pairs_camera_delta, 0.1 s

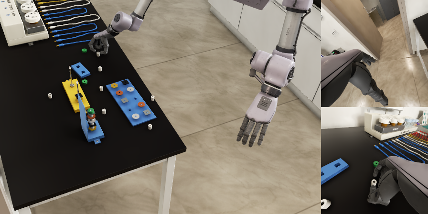R -320 -277 2064, -20 92 33, -84 -33 42, 15, tips 16 25 108, 23 67 110, 5 44 74, -11 40 67, -27 38 60. L 296 73 1332, -5 71 70, 55 -57 62, 96, tips 15 12 123, 26 -105 124, 5 -106 125, -16 -106 122, -40 -102 103. Base. Camera 1285, 5 -71 -70

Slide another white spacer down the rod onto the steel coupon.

R: position x=-1 y=+9 z=+8 rotation rx=-0.1 ry=+0.0 rz=+0.0 grip=-8 thumb thumb_x=+0 thumb_y=+7 thumb_z=+0 index index_x=+0 index_y=-6 index_z=+0 middle middle_x=+0 middle_y=+0 middle_z=+0 ring ring_x=+0 ring_y=+0 ring_z=+0 little little_x=+0 little_y=+0 little_z=+1 | L: position x=+0 y=+0 z=+0 | base forward=+0 left=+0 turn_left=+0.0
